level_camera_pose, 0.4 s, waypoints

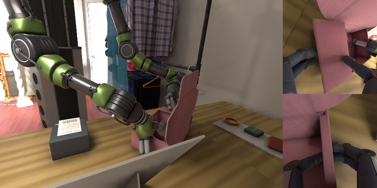R 72 366 390, 39 88 -28, -58 -1 -82, 4, tips 0 -9 128, 12 11 130, -12 12 131. L 173 296 617, -6 73 -68, -64 -55 -53, 56, tips 0 37 135, 12 -36 137, -12 -36 137. Base. Camera 1174, 1 32 95, 100 -4 0
R518591348539588472442499418004t500500500i500500500m500500500 L543574404494573432436445447056t500500500i500500500m500500500 B500500500

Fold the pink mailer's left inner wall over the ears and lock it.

R518593348541586470442499418000t500511492i500489494m500488494 L541578397504586449438462431038t500489497i500508498m500508498
